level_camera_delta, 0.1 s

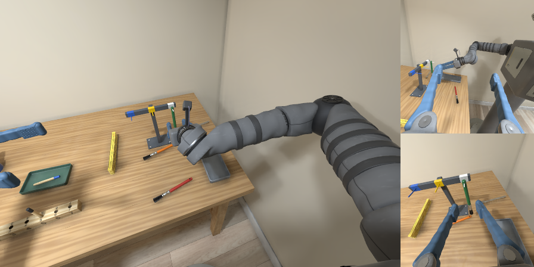R -90 440 482, -33 47 82, 93 2 36, 44. L -348 260 209, 95 7 30, 31 -5 -95, 124. Camera 1429, 0 71 70, 100 0 0

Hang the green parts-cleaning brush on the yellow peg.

R505504502499501497500
